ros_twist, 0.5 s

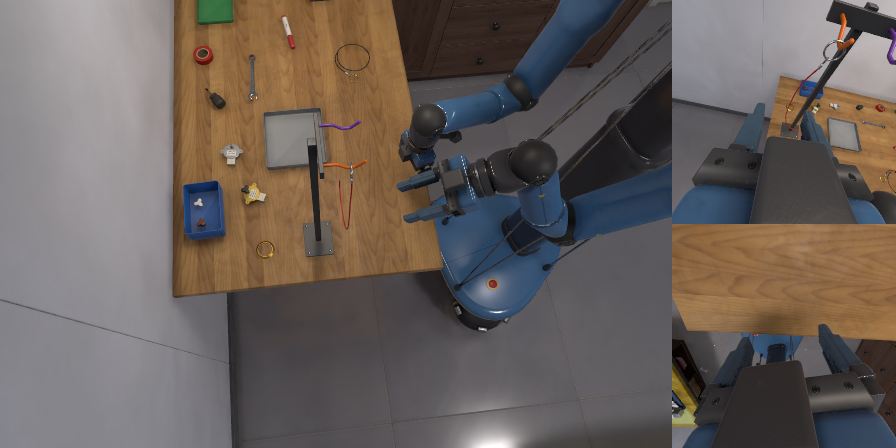R 432 -161 142, 0 0 -100, 0 -100 0, 94. L 583 34 461, 85 -19 -49, -21 -98 2, 53. Base. Camera 837 294 1263, -13 -31 -94, -94 35 1

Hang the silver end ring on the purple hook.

right_twist: {linear: {x: 0.000, y: 0.000, z: 0.000}, angular: {x: 0.00, y: 0.00, z: 0.00}}
right_gripper: {position: 0.094}
left_twist: {linear: {x: -0.003, y: -0.095, z: 0.133}, angular: {x: -0.06, y: -0.41, z: -0.06}}
left_gripper: {position: 0.050}
cmd_vel: {linear: {x: 0.000, y: 0.000}, angular: {z: 0.000}}
